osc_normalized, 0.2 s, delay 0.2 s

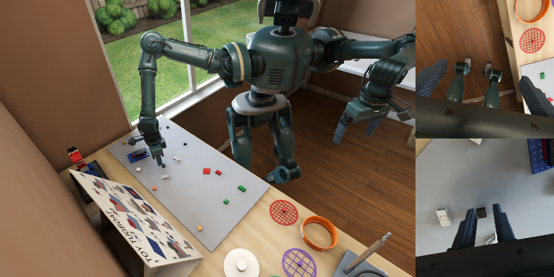R 138 -590 46, -1 0 -100, -100 -10 1, 26. L 475 21 311, 0 0 -100, 0 -100 0, 110. Base. Camera 851 -540 797, -71 18 -68, 28 96 -4

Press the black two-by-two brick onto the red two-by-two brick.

[0.000, 0.000, 0.000, 0.000, 0.000, 0.000, 0.53, 0.000, 0.000, 0.000, 0.000, 0.000, 0.000, -1.00, 0.000, 0.000, 0.000]
